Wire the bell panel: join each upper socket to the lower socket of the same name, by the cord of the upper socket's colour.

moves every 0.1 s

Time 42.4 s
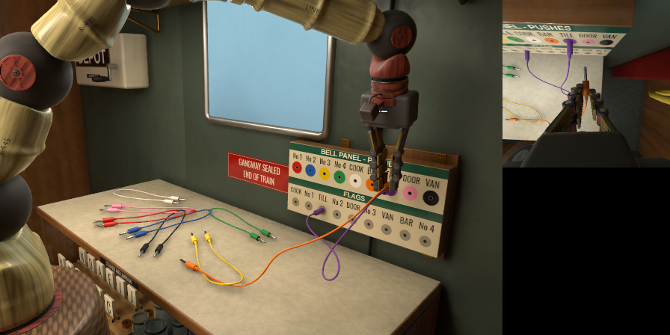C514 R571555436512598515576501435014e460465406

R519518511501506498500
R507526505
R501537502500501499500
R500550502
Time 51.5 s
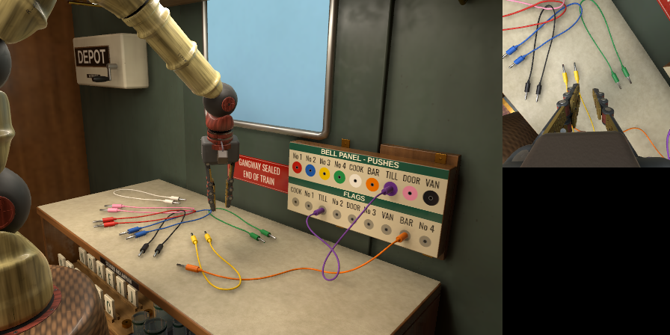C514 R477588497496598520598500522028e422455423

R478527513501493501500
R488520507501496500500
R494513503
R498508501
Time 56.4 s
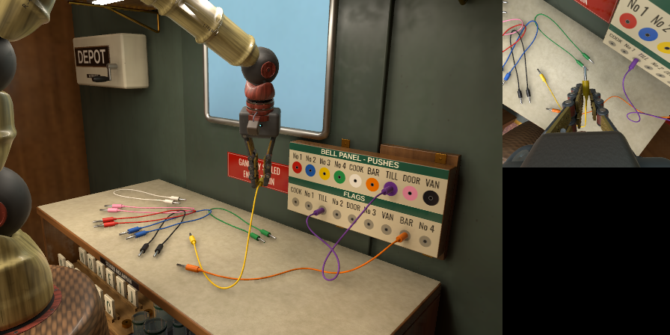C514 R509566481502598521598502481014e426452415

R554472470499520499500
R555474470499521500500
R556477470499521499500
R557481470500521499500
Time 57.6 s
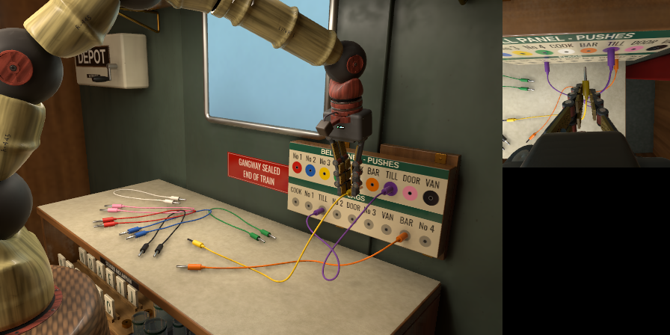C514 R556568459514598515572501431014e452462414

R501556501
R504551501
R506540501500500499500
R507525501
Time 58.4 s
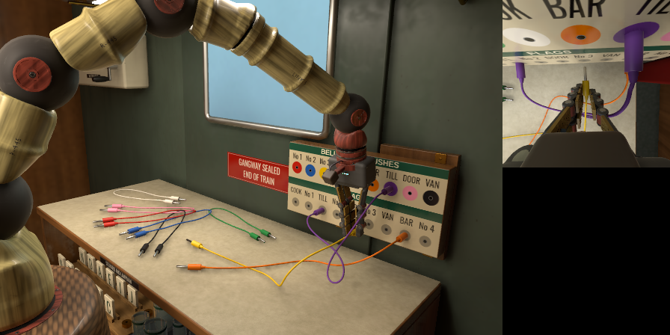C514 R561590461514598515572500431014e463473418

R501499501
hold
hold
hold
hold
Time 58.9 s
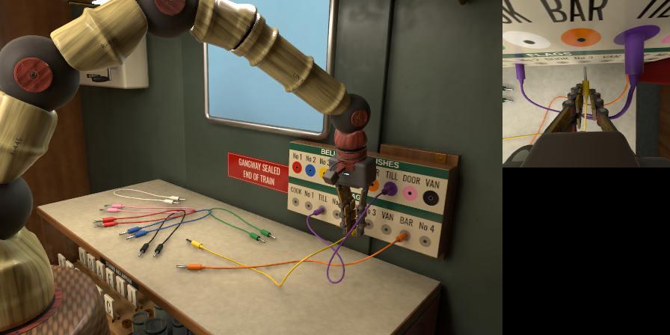C514 R561591461514598515572500431014e463473419

R501498501499500501500
R503497504
R505497506
R506497507500501500500
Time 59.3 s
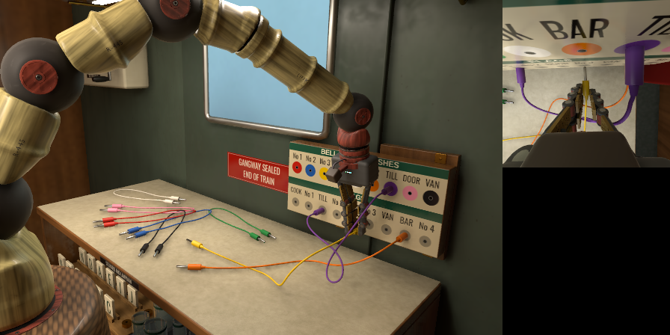C514 R563590463513598514572500431014e464474420

R506498507
R505498507
R505498506
R507497507
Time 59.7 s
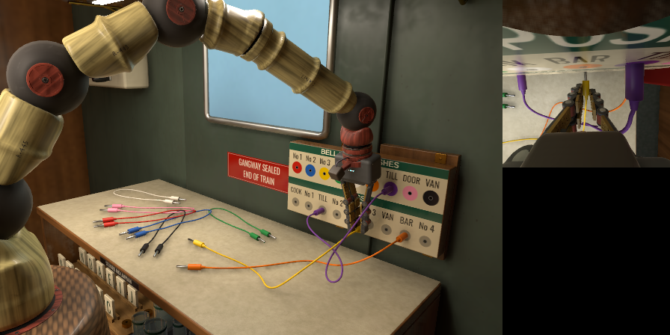C514 R565590465513598513571500430014e466476421

R509497509
R510497510
R509497509
R511497510
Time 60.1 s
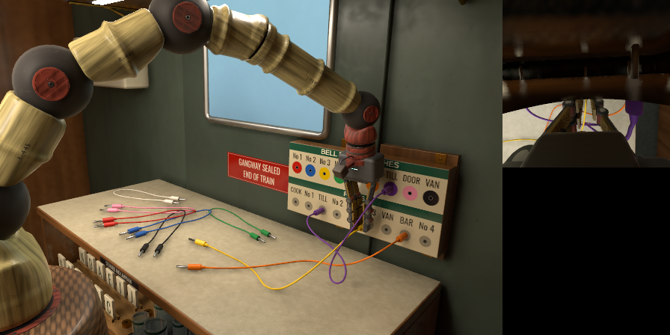C514 R567590467512599513572501430014e469479423

R510497510
R508497508
R506497506
hold
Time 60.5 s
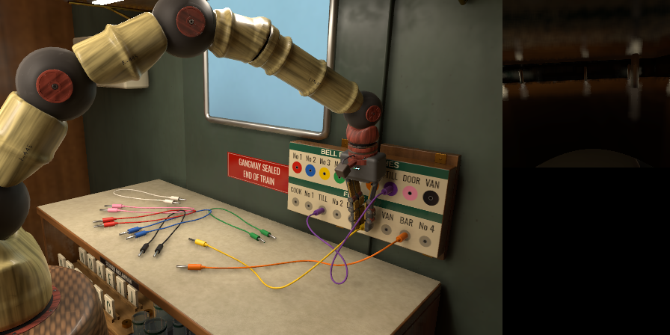C514 R568590468511599512572501430014e471481424

R503498503
R501498501502500497500
R499498499
R498499498
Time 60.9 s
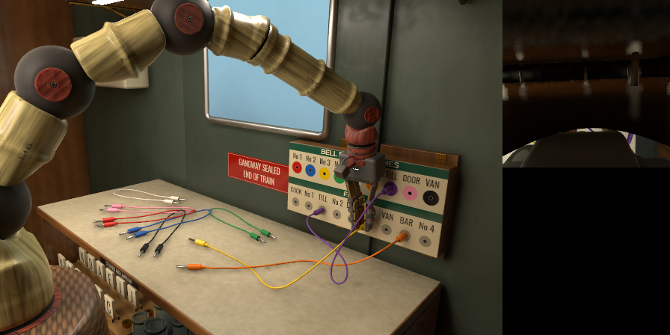C514 R568590468513598513572500430014e469480424

hold
hold
R498498499500500500514
hold
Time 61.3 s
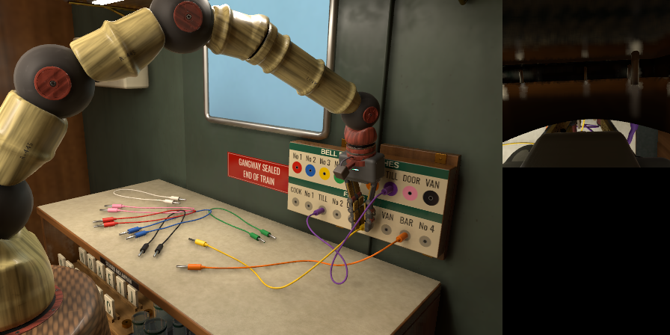C514 R568590468513598514572500430014e469479423

hold
hold
hold
hold
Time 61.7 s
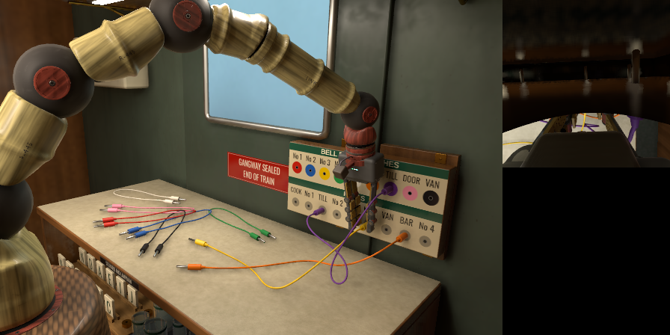C514 R568590468513598514572500430028e468479423

hold
R499497498
R497494496
R491489489
R483485482
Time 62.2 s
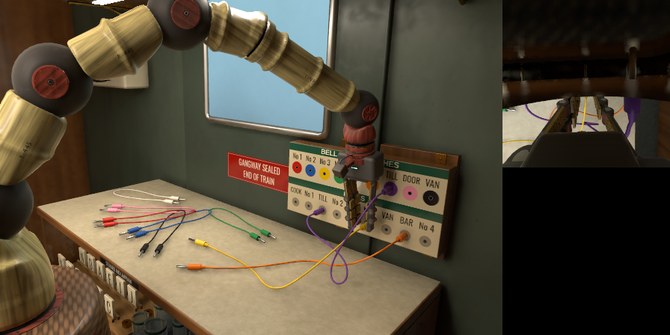C514 R567589467513598514572500430028e467477422

R477478476
R474472474501500500500
R479462478
R486455485500500500500
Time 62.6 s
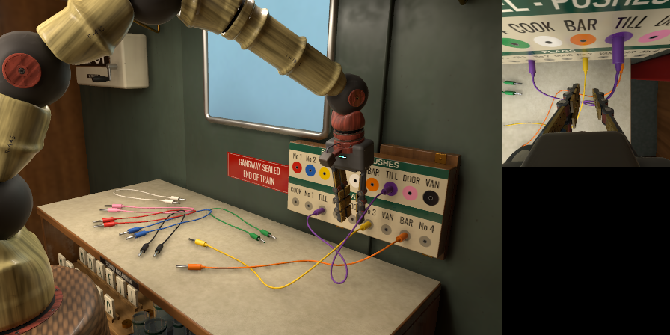C514 R557579457514598515572500430028e457467415

R494452493
R496457498
R494464500500498500500
R487471502500494500500
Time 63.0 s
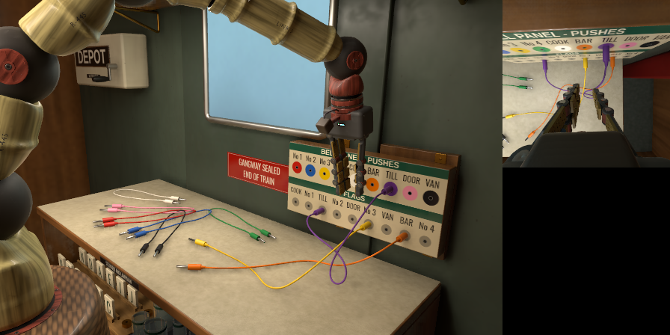C514 R556562456514598515572500431028e450461413

R474478507500487500500
R462484513500480500500
R452494518500474500500
R448502520500472500500
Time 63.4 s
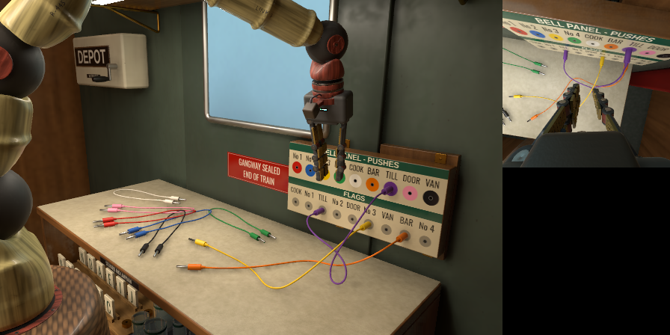C514 R542556460511598518587499451028e440455411

R448509522500471501500
R450512522500471501500
R450516522500471501500
R450518521500471501500
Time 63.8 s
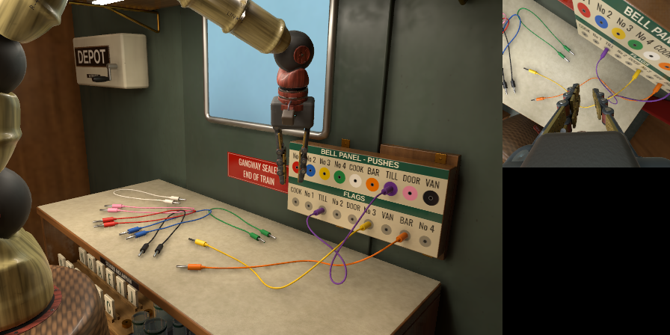C514 R522561469503598520599500489028e432453412

R450519521500471500500
R450521521500471500500
R451523522500471501500
R451525521500472501500
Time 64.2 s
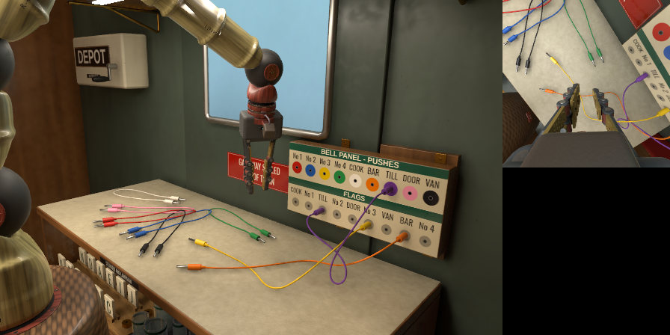C514 R502570478495598519596499529028e427453415

R452526521501472501500
R452528521501473501500
R454530521501474501500
R456533519500475500500
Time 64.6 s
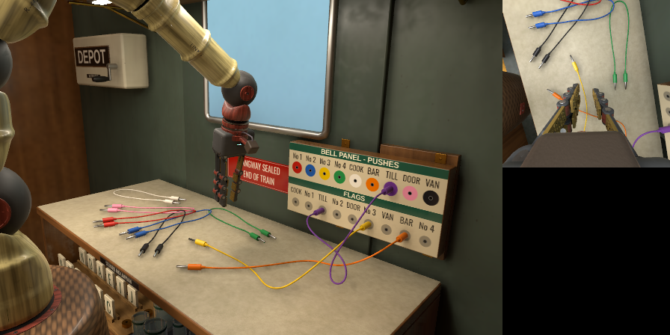C514 R483581487487598516578500562028e425454420

R462533517500478500500
R469532513501482500500
R480527508501488501500
R489521503501494501500
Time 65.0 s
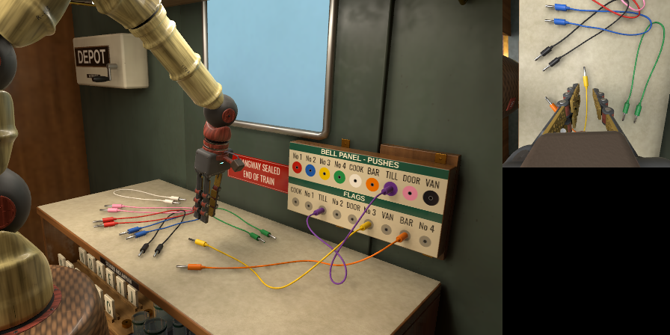C514 R470595493484598512559500581028e426458427

R495512501501498500500
R498508499501499500500
R499503499
R500500499500500500500
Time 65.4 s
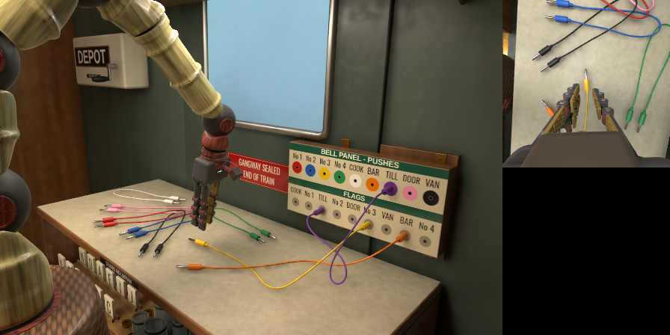C514 R469599494483598512557500582028e427460429

hold
hold
R499502499500499500500
R499507500
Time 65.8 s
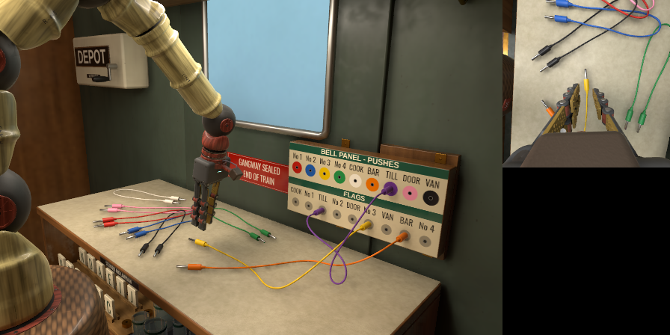C514 R469600494483598512557500582028e427460429

R498516501500498500500
R499522501
R499525500
R499524499
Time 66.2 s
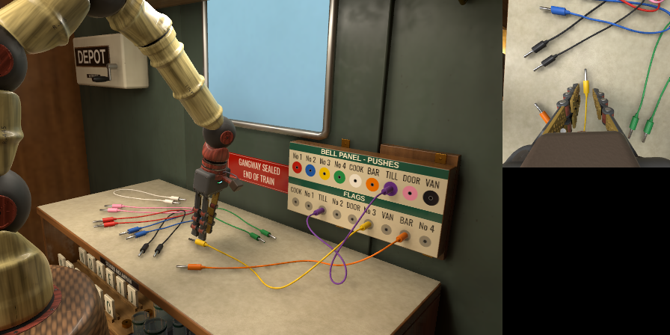C514 R468608495482598511555501583028e431464433

R499520499
R499515498
R500508498
R500503499501500500500
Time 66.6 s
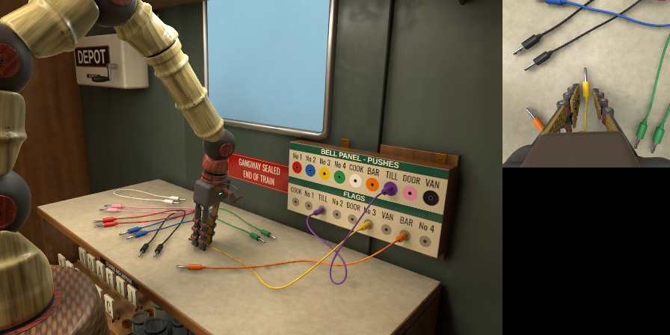C514 R468614495483598511556500583028e433467436

R500503499501500500472
hold
hold
hold
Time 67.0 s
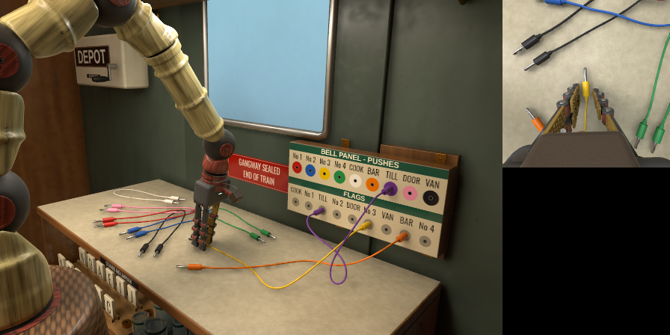C514 R468615495482598511556501583028e433467436

hold
hold
hold
hold
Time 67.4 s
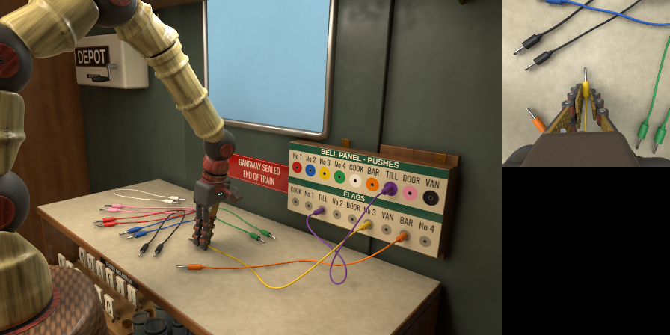C514 R468615494482598511556501583014e433468436

hold
hold
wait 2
R500493499
R501483498500501500500
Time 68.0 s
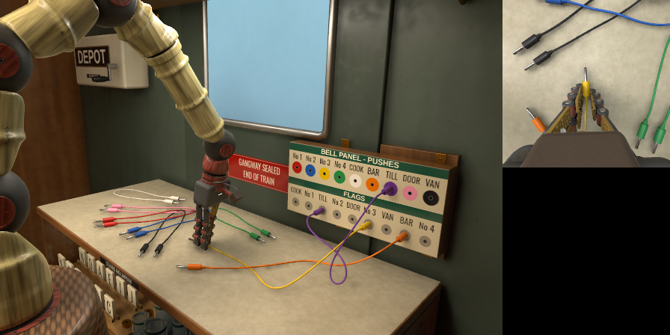C514 R468614495482598511556500583014e433467436

R504466496500505500500
R508453494500509500500
R517446492500516500500
R524446490500523501500
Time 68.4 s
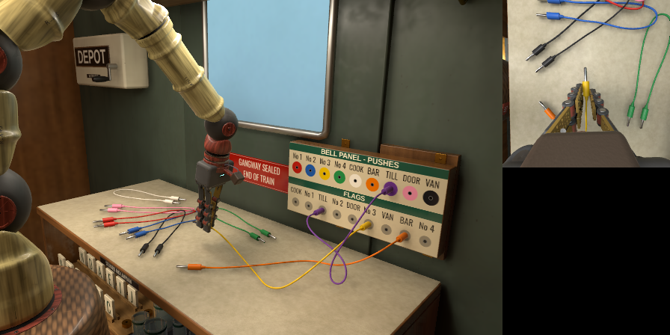C514 R472599493484598514565500576014e428460428

R531450489500527501500
R534456488500529501500
R536463488499530500500
R537467488500531500500
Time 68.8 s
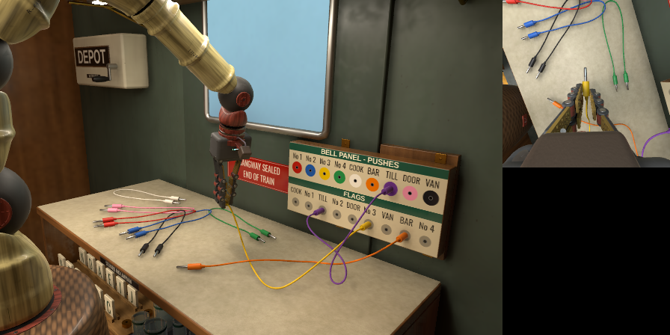C514 R485581489490598519590501544014e425454420

R537470488500532500500
R538472488500532499500
R538476489499532499500
R539478490500532499500
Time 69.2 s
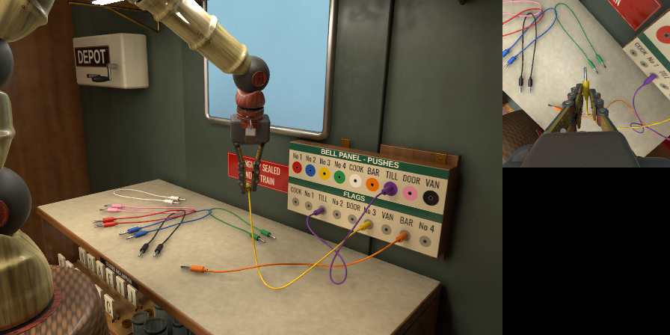C514 R501571485499598521600500502014e426453416

R541481490500532500500
R542483490500532500500
R543486492500531500500
R543488495500530499500
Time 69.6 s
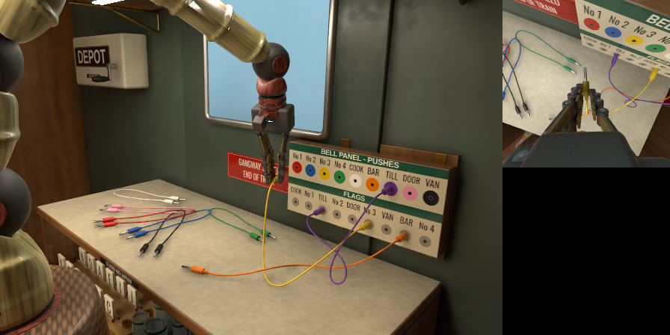C514 R518564482508598519591501459014e431454417

R542492499500527499500
R538497502500522499500
R528502505500515499500
R519504506500508499500
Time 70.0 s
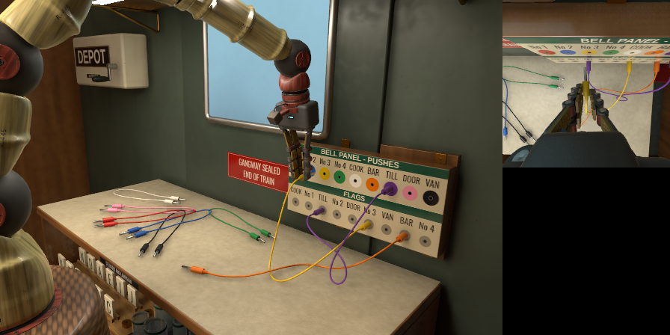C514 R533563483513598515574500433014e439457421

R510503505500503499500
R505501503
hold
R500499500
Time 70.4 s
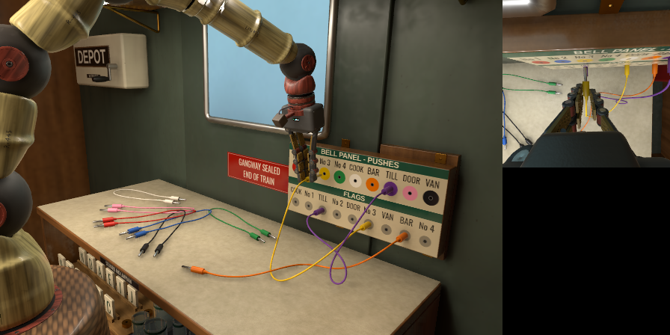C514 R536565485515598515572500431014e441459423

R500499499
hold
hold
hold
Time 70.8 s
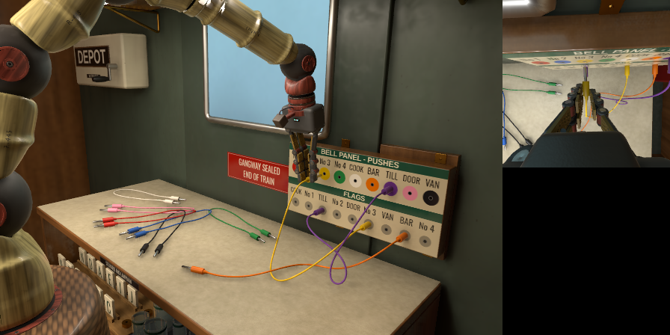C514 R536565485515598515572500431014e442459423

R502497502500501501500
R505496504
R507497506
R507498506500500500500
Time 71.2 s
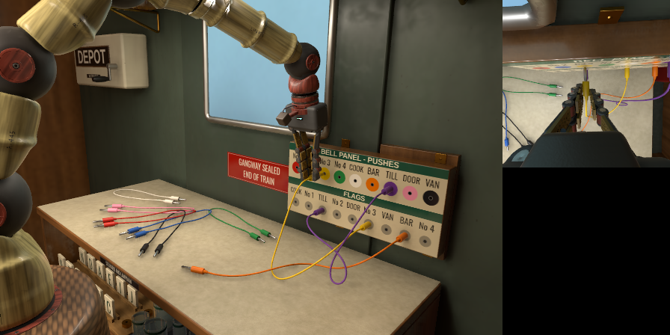C514 R539564487514598514571500430014e444461424

R505498505
R503497503
R501498500
hold
hold
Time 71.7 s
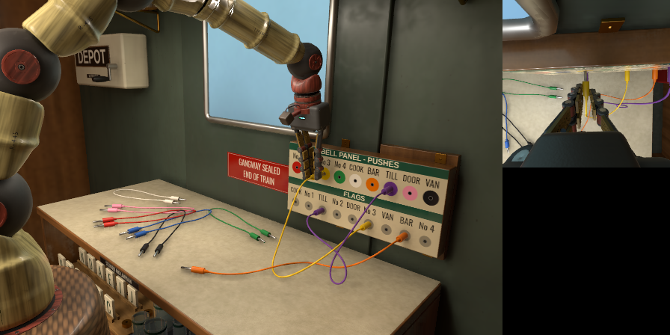C514 R540564489514598514571500430014e445462426

R501499500
R503499502
R505499504
R507499506
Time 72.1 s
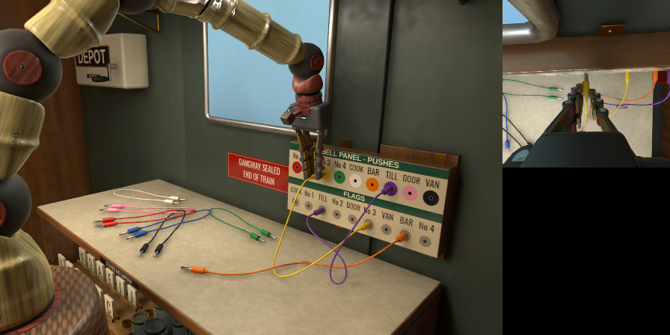C514 R541564490513598514571500430014e446463426

R509499508
R509499509
R509499509
R511499510501500499500
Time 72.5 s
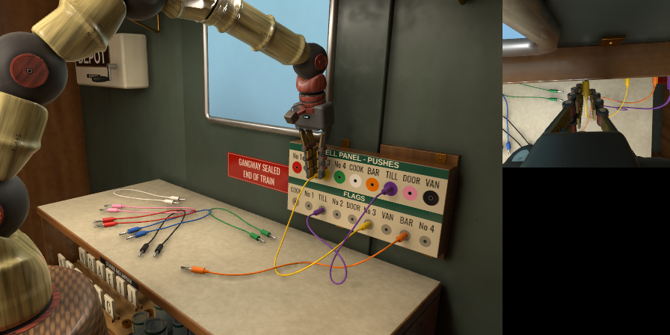C514 R543564492513598513571500430014e449465429

R509499509
R507499507
hold
hold
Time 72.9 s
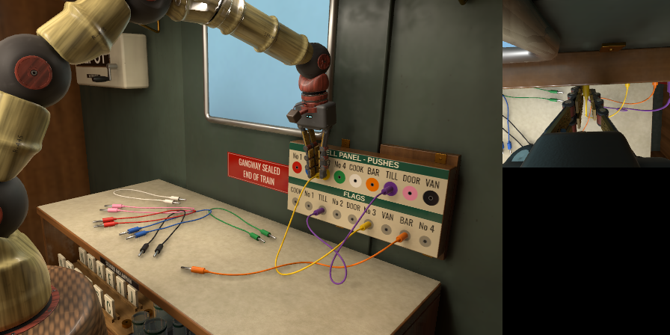C514 R544564493511599512571500430014e451467430

R504499503
R501499501
R500500499
R498500498
